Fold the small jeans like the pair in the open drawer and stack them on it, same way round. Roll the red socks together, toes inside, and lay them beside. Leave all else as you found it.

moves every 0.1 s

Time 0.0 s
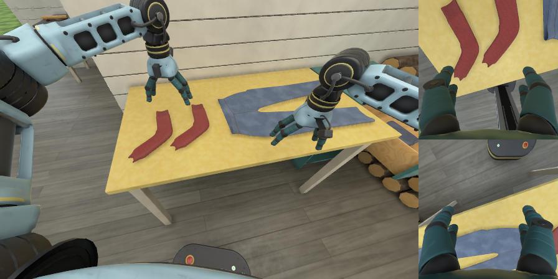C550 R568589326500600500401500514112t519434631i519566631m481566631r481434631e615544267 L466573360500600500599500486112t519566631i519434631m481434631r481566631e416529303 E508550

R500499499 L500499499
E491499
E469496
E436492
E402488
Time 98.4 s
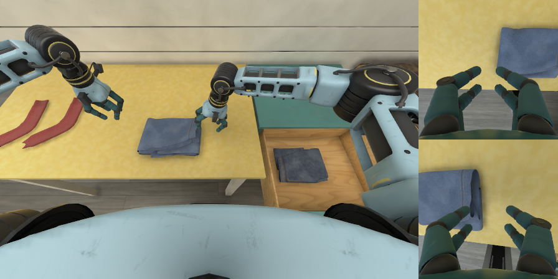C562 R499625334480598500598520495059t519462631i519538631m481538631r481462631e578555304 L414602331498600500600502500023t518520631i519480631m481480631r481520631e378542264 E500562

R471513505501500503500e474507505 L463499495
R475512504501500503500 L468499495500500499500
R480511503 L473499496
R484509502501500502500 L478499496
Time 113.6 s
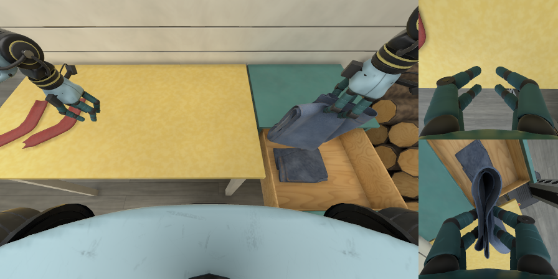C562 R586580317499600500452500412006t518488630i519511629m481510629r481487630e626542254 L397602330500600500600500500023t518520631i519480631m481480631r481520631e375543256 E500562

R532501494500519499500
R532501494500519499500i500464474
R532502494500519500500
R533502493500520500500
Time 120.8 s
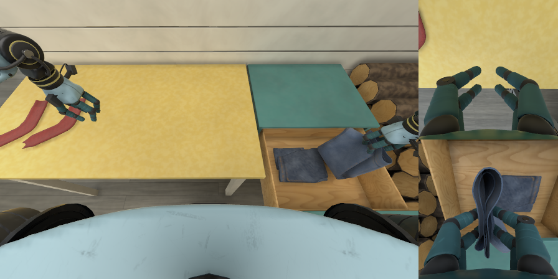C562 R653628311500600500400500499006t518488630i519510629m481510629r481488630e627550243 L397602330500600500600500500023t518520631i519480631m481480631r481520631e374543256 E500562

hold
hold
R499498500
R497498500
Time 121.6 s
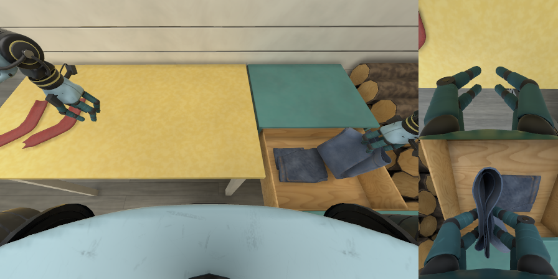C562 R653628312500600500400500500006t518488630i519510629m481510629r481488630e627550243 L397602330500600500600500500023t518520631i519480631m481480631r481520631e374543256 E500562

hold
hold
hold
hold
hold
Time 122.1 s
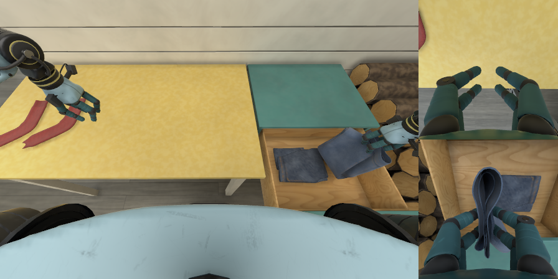C562 R653628312500600500400500500006t518488630i519510629m481510629r481488630e627550243 L397602330500600500600500500023t518520631i519480631m481480631r481520631e374543256 E500562

hold
hold
hold
hold
hold
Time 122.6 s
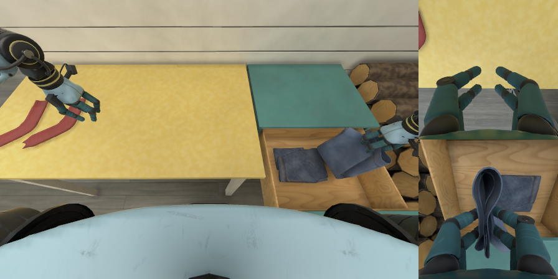C562 R653628312500600500400500500006t518488630i519510629m481510629r481488630e627550243 L397602330500600500600500500023t518520631i519480631m481480631r481520631e374543256 E500562

hold
hold
hold
R499499499
R498502499500501499500
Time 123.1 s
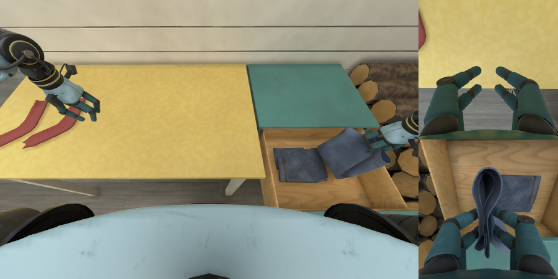C562 R653628312500600500400500500006t518488630i519510629m481510629r481488630e627550243 L397602330500600500600500500023t518520631i519480631m481480631r481520631e374543256 E500562

R496505499500501498500
R495508499501500497500
R493510499501500496500
R491511499501501495500
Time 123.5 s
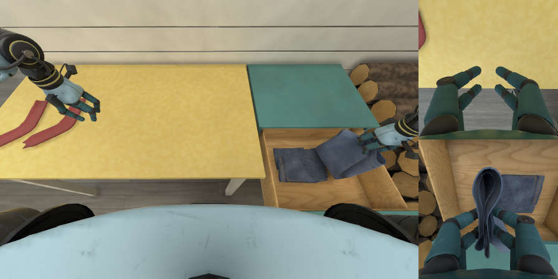C562 R651631312504600500400504499006t518488630i519510629m481510629r481488630e627550243 L397602330500600500600500500023t518520631i519480631m481480631r481520631e374543256 E500562

R488510499500501494500
R486509499500501493500
R483507499500500493500
R480506499501500493500
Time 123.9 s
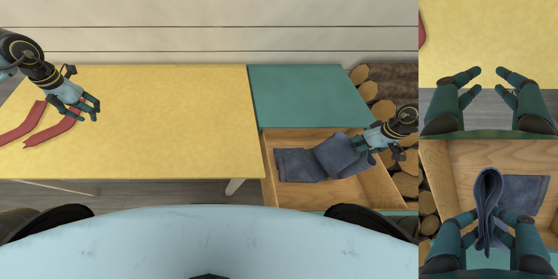C562 R647635312511599500401511500006t518488630i519510629m481510629r481488630e627550242 L397602330500600500600500500023t518520631i519480631m481480631r481520631e374543256 E500562

R478504499501500493500
R476504499501501493500
R476504499500501494500
R476504499500501494500
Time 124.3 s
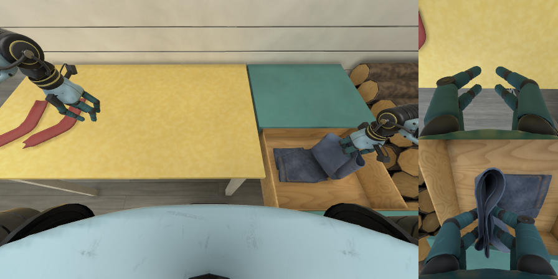C562 R639637312519598500402519500006t518488630i519510629m481510629r481488630e627550242 L397602330500600500600500500023t518520631i519480631m481480631r481520631e374543257 E500562

R477505499500500494500
R478506499500500494500
R479507499500500495500
R479508499501500495500
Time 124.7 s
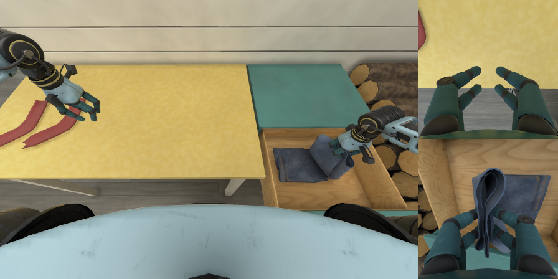C562 R632639312525597500403525499006t518488630i519510629m481510629r481488630e627550244 L397602330500600500600500500023t518520631i519480631m481480631r481520631e375543256 E500562

R480509499501500496500
R481510499501501496500
R481511499500501496500
R481511499500500495500
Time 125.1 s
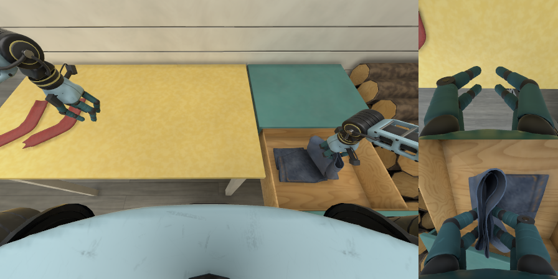C562 R626643312530595500405530500006t518488630i519510629m481509629r481488630e627551247 L397602330500600500600500500023t518520631i519480631m481480631r481520631e375543256 E500562

R481512499500500495500
R482512499501500496500
R484512499501500496500
R485511499
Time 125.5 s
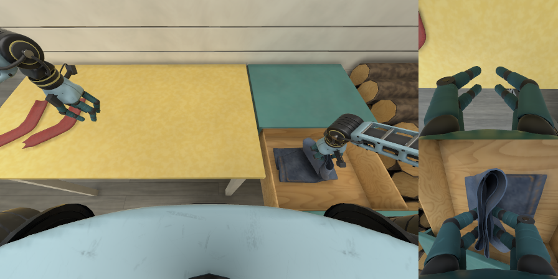C562 R621648312534594500406534499006t518488630i519510628m481509629r481487630e626552252 L397602330500600500600500500023t518520631i519480631m481480631r481520631e375543256 E500562

R487510499500500497500
R489508499500501497500
R492506499
R494504499
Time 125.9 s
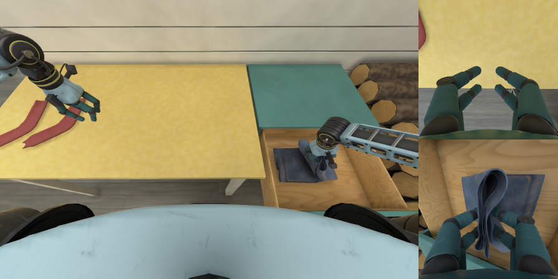C562 R617651311537593500407537500006t518488630i519510628m481509629r481487630e625554257 L397602330500600500600500500023t518520631i519480631m481480631r481520631e375543256 E500562

R497502499501500499500
hold
hold
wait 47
R498500499
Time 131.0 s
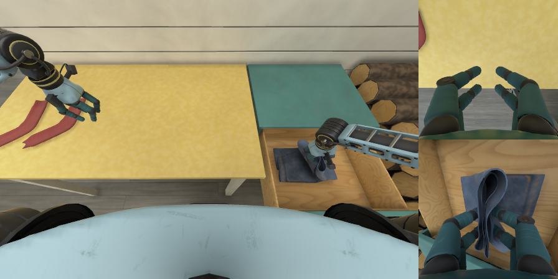C562 R617651311537593500407537500006t518488630i519510628m481509629r481487630e625554257 L397602330500600500600500500023t518520631i519480631m481480631r481520631e375543256 E500562

R497502499500500499500e498499508
R494504499
R492506500
R489508500500501498500
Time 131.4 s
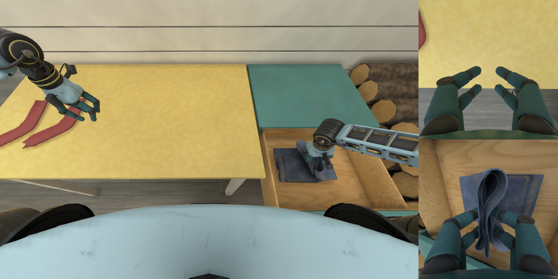C562 R615653311538593500407538499006t518488630i519510628m481509629r481487630e624554260 L397602330500600500600500500023t518520631i519480631m481480631r481520631e375543256 E500562

R487511499
R486512499501500498500
R486513499501500498500
R486513499
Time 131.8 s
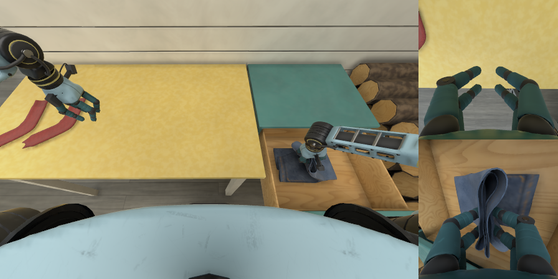C562 R611657311540592500408540499006t518488630i519510628m481509629r481487630e622556264 L397601330500600500600500500023t518520631i519480631m481480631r481520631e375543256 E500562

R487514499500500498500e492513513
R487515499
R488515499500500498500
R489515499
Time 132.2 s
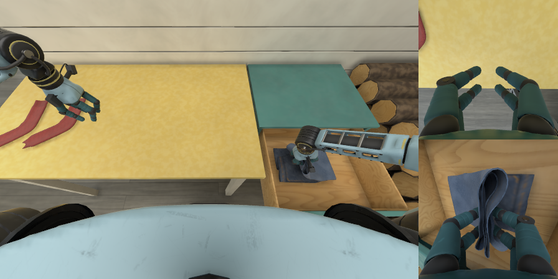C562 R607662311541591500409541499006t518488630i519510628m481509629r481487630e620560269 L397602330500600500600500500023t518520631i519480631m481480631r481520631e375543256 E500562

R489515499
R490515499501501499500
R490516499
R491516499
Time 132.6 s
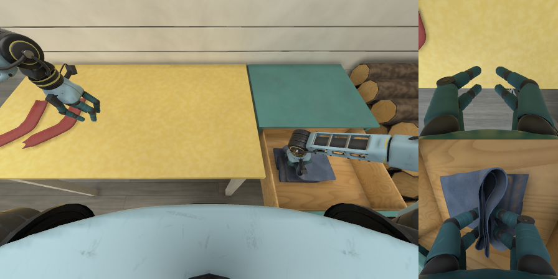C562 R604668311543591500409543500006t518488630i519510628m481509629r481487630e617563273 L397602330500600500600500500023t518520631i519480631m481480631r481520631e375543256 E500562

R491517499
R492517499
R493517499
R494515500
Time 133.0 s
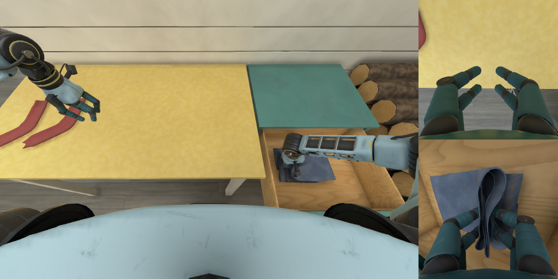C562 R601674311543591500409543500006t518488630i519510628m481509629r481487630e614567276 L397602330500600500600500500023t518520631i519480631m481480631r481520631e375543256 E500562

R496513500
R496510500
R498507499
hold
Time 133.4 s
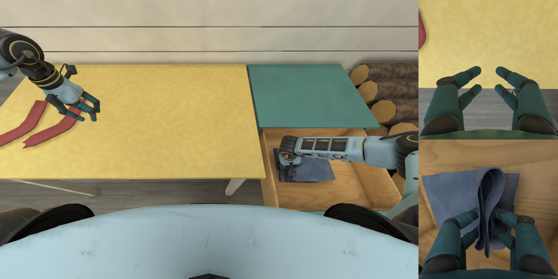C562 R600678311542591500409542500006t518488630i519510628m481509629r481487630e612570277 L397602330500600500600500500023t518520631i519480631m481480631r481520631e375543256 E500562

hold
hold
hold
hold
R501500500
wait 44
R499503499
R497506500
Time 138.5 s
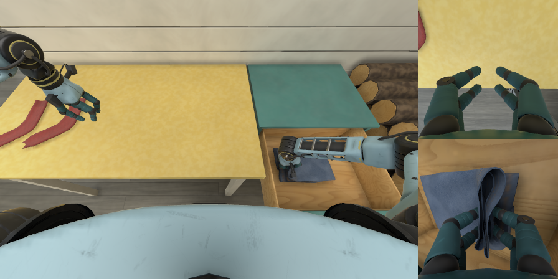C562 R600679312542591500409542500006t518488630i519510628m481509629r481487630e611570277 L397602330500600500600500500023t518520631i519480631m481480631r481520631e375543256 E500562

R496509500
R495509500
hold
hold
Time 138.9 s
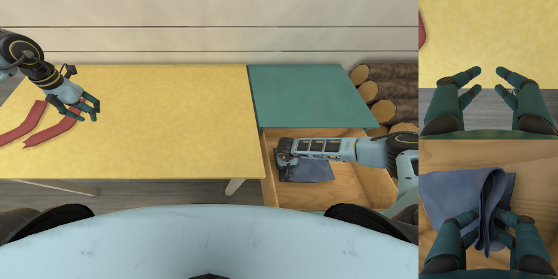C562 R598681312542591500409542500006t518488630i519510629m481509629r481487630e610572279 L397602330500600500600500500023t518520631i519480631m481480631r481520631e375543256 E500562

hold
hold
R500501500500499500500t500525486i500468479m500469479r500534477
Rt500511494i500485492m500485492r500518490
Rt500493500i500507501m500507501r500496499
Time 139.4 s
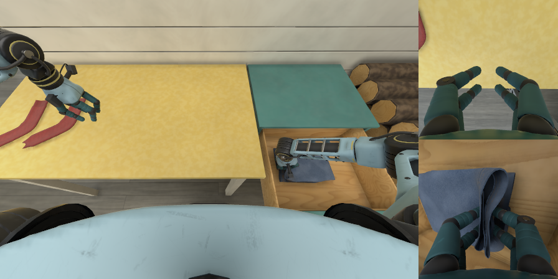C562 R598682312542591500409542499008t518487630i519511629m481510629r481486630e609572279 L397602330500600500600500500023t518520631i519480631m481480631r481520631e375543256 E500562

Rt501487501i500515502m500516502r500488501
Rt501487501i500516502m500516502r500487501
Rt500490501i500514501m500514501r500488501
Rt500497500i500509500m500506500r500495500
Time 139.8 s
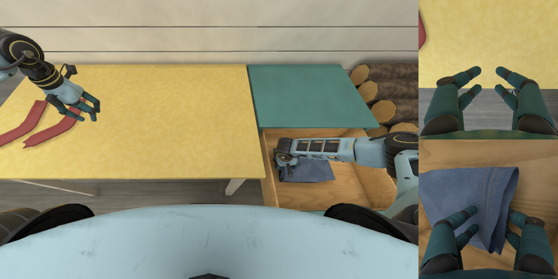C562 R598682312543590500410543499039t519473631i519528631m481527631r481473631e609572279 L397602330500600500600500500023t518520631i519480631m481480631r481520631e375543256 E500562

Rt500501500i500501500m500501500r500499500
Ri500497500m500497500r500502500
hold
Ri500497500
hold
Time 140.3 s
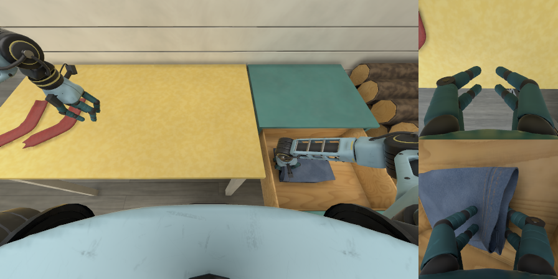C562 R598682312543590500410543499036t519474631i519527631m481526631r481474631e609572279 L397602330500600500600500500023t518520631i519480631m481480631r481520631e375543256 E500562

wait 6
R500499499500500501500t500493500i500506500m500507500r500493500
R498499499500500503500
R496499499500500505500
R495499499500500506500
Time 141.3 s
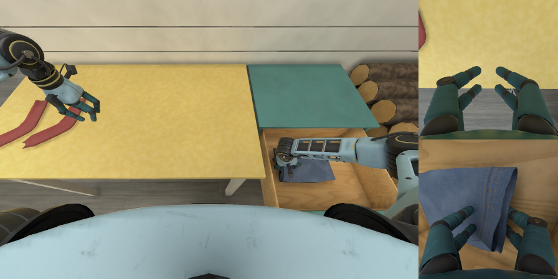C562 R597682312540592500408540499047t519468631i519531631m481531631r481469631e610572278 L397602330500600500600500500023t518520631i519480631m481480631r481520631e375543256 E500562

R494498499500500507500
R494497499500500507500i500501500
R494497500500500508500e505493498
R495497500500500508500
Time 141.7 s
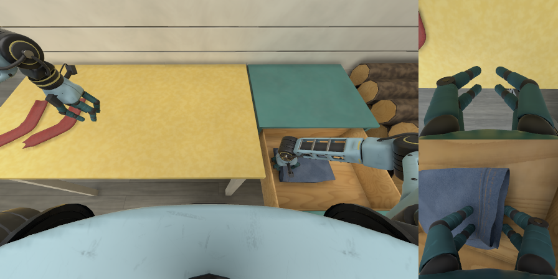C562 R595681312533594500406533499048t519468631i519532631m481532631r481468631e612571277 L397602330500600500600500500023t518520631i519480631m481480631r481520631e375543256 E500562

R495497500500500508500
R495496499500501508500
R496495499500501508500
R496495499500500508500
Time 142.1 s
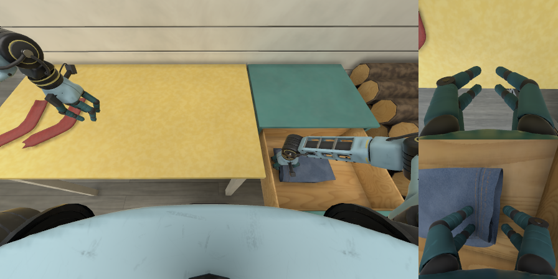C562 R593680312524597500403524500048t519468631i519532631m481532631r481468631e614568275 L397602330500600500600500500023t518520631i519480631m481480631r481520631e375543256 E500562

R497496499500500506500
R498497499500500505500
hold
hold
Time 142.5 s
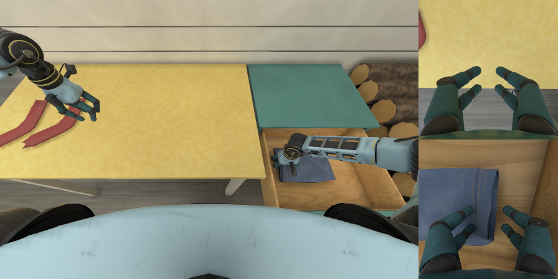C562 R592679312518598500402518500048t519468631i519532631m481532631r481468631e615567274 L397602330500600500600500500023t518520631i519480631m481480631r481520631e375543256 E500562

hold
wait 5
R500496499
R501491499500500501500
R501485499500500502500
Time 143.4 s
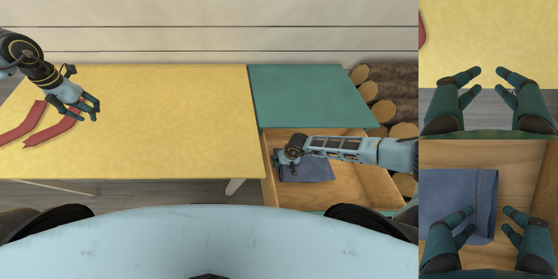C562 R592678312517598500402517500048t519468631i519532631m481532631r481468631e616566273 L397602330500600500600500500023t518520631i519480631m481480631r481520631e375543256 E500562

R501480498500500503500
R502474498500500504500
R501469498500500505500
R501464499500500506500
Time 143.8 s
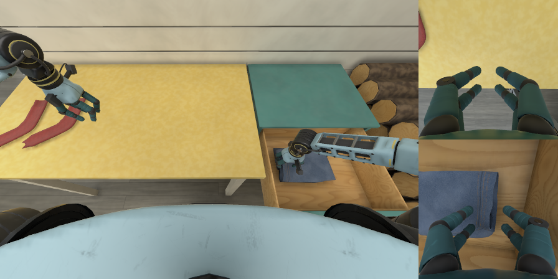C562 R593670311513599500401513500048t519468631i519532631m481532631r481468631e620562268 L397602330500600500600500500023t518520631i519480631m481480631r481520631e375543256 E500562

R501459499500499506500
R501453499500496506500
R500448499499492505500
R499444500499489505500
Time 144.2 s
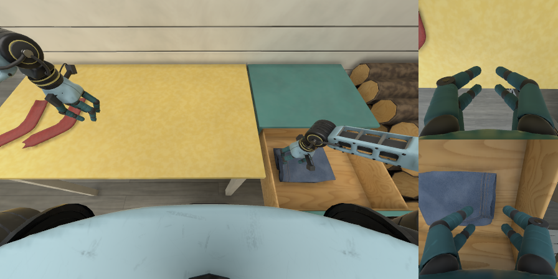C562 R593655311507600501400507496048t519468631i519532631m481532631r481468631e624556259 L397602330500600500600500500023t518520631i519480631m481480631r481520631e375543256 E500562

R498443501499487504500
R497446501499486504500
R496452501499485504500
R495460501499484503500
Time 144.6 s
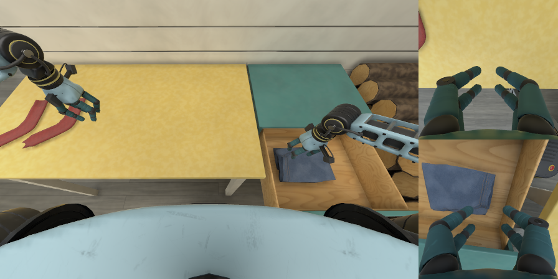C562 R592637312502600501402502480048t519468631i519532631m481532631r481468631e627551251 L397602330500600500600500500023t518520631i519480631m481480631r481520631e375543257 E500562

R494468502499482502500
R491474504499479501500
R489477505499478500500
R486479507500477500500
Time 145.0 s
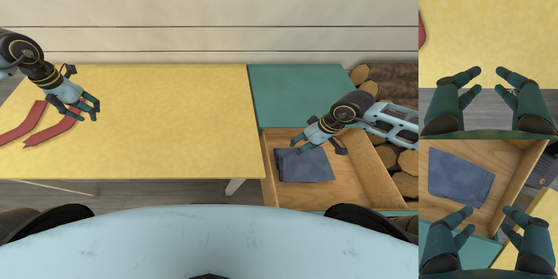C562 R589627313500600500409500459048t519468631i519532631m481532631r481468631e627550250 L397602330500600500600500500023t518520631i519480631m481480631r481520631e375543257 E500562

R483480508500477500500
R479481509500476500500e497496519
R476482511500476500500e495495524
R473483512500477500500
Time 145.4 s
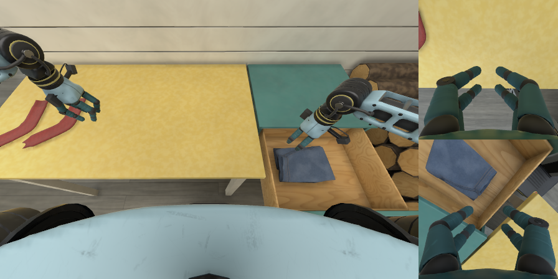C562 R582621316500600500424500435048t519468631i519532631m481532631r481468631e626549255 L397602330500600500600500500023t518520631i519480631m481480631r481520631e375543257 E500562

R472484514500477500500
R469485515500477500500
R466487516500477501500
R464488518500477501500
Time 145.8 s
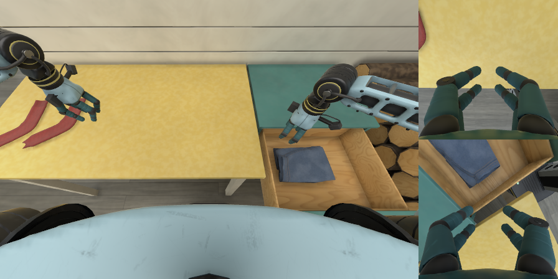C562 R572616321501600500444500417048t519468631i519532631m481532631r481468631e623548265 L397602330500600500600500500023t518520631i519480631m481480631r481520631e375543256 E500562

R461490518500477501500
R461491519500477500500
R460493519500478500500
R463494518500481500500e476496535
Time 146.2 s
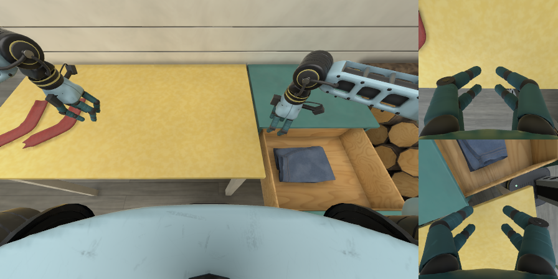C562 R559613328501600499468499405048t519468631i519532631m481532631r481468631e616547278 L397602330500600500600500500023t518520631i519480631m481480631r481520631e375543256 E500562

R466496516501483501500e475495529
R471497514501486501500
R475499511501488501500
R481499509501491500500
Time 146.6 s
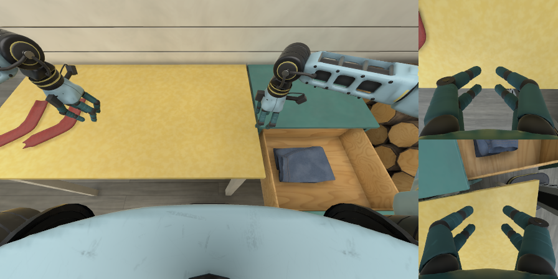C562 R549612333500600499485499401048t519468631i519532631m481532631r481468631e608546287 L397602330500600500600500500023t518520631i519480631m481480631r481520631e375543256 E500562

R485499507501493500500
hold
hold
R500500499500499500500
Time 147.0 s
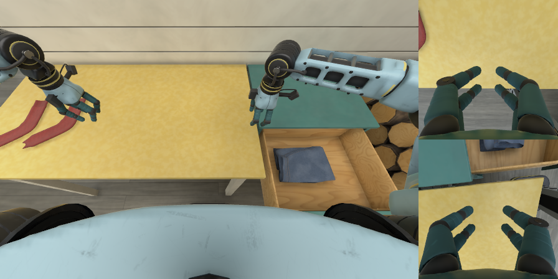C562 R545612335500600500491500400048t519468631i519532631m481532631r481468631e605546290 L397602330500600500600500500023t518520631i519480631m481480631r481520631e375543256 E500562

hold
hold
hold
B500501500
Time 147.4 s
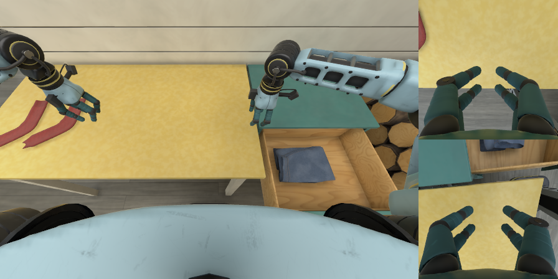C562 R545612335501600500492500400048t519468631i519532631m481532631r481468631e605546290 L397602330500600500600500500023t518520631i519480631m481480631r481520631e375543256 E500562

B501505500
R500499499 B501510500
B502516500
B503521500
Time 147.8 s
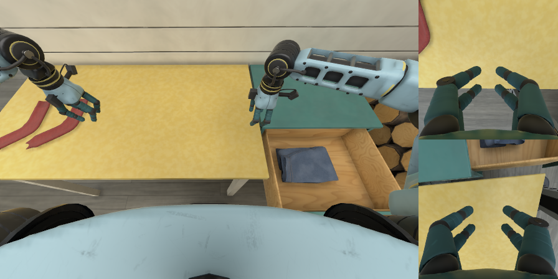C562 R544612335500600500492500400048t519468631i519532631m481532631r481468631e604546290 L397602330500600500600500500023t518520631i519480631m481480631r481520631e374543256 E500562

B504526500
B504531500
B504536500
B505541500
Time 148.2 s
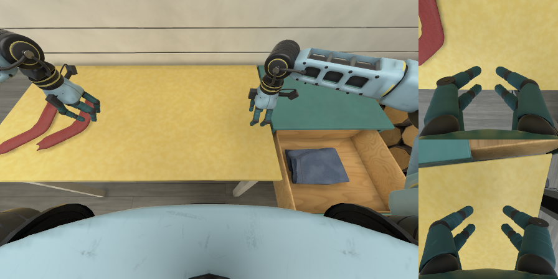C562 R544612335500600500492500400048t519468631i519532631m481532631r481468631e607546290 L397602330500600500600500500023t518520631i519480631m481480631r481520631e376543256 E500562

B506545500
B507549500
B507553500
B507556500
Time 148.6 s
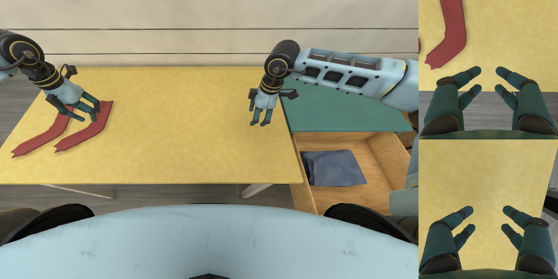C562 R544612335500600500492500400048t519468631i519532631m481532631r481468631e605546290 L397602330500600500600500500023t518520631i519480631m481480631r481520631e375543256 E500562

B508559500
B508562500
B508565500
B509567500
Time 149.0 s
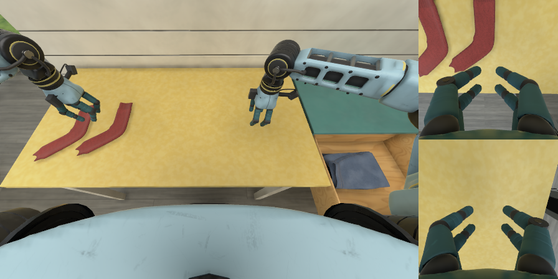C562 R544612335500600500492500400048t519468631i519532631m481532631r481468631e608546290 L397602330500600500600500500023t518520631i519480631m481480631r481520631e378543256 E500562

B509569500
B509570499
B509570499
B509570500
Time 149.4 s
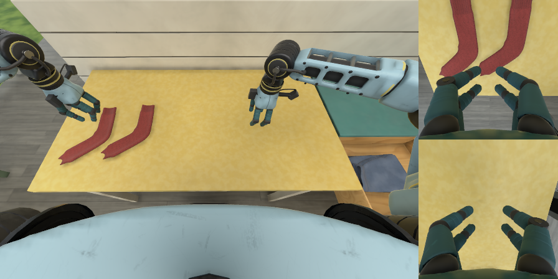C562 R544612335501600500492500400048t519468631i519532631m481532631r481468631e609546290 L397602330500600500600500500023t518520631i519480631m481480631r481520631e379543256 E500562

B509570500
B509570500
B509569500
B509568500
